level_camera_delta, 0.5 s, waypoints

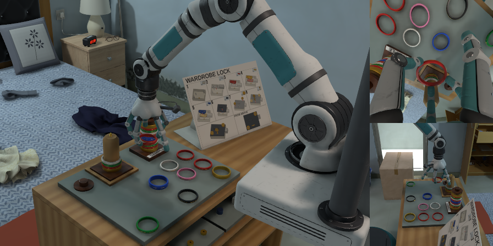R -90 729 1272, 1 100 0, -90 1 -44, 66, tips 0 -40 146, 93 -30 144, 24 33 146, -25 33 146, -89 -29 145. Base. Camera 908, 2 47 88, 100 -5 0

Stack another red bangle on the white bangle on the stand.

R397472519500500501485t500508498i497502502m495493498r503494498l501500500 B500500500
